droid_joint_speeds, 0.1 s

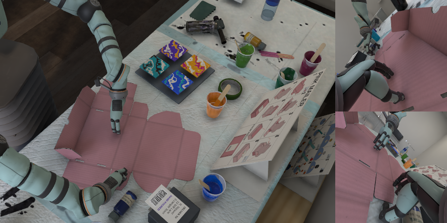R joints 79 41 -125 46 13 52 47, 593 -222 5, 9 22 -97, 36 90 24, 30, tips 12 10 91, 13 69 91, 5 36 62. L joints 57 27 -60 75 87 -57 -10, 509 -3 15, 0 0 -100, -30 95 0, 47, tips 13 -9 105, 17 -68 105, 3 -69 105. Torso joints 246. Base. Camera 818 -623 1089, -11 56 -82, 96 26 5

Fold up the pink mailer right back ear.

[0.07, 0.07, 0.01, 0.16, 0.02, -0.09, 0.02, 0.62, 0.000, 0.000, 0.000, 0.000, 0.000, 0.000, 0.000, 0.000, 0.000, 0.00, 0.00, 0.00, 0.01, -0.01, 0.00, 0.01, 0.40, 0.000, 0.000, 0.000, 0.000, 0.000, 0.000, 0.000, 0.000, 0.000, 0.000, 0.000, 0.000, 0.00]
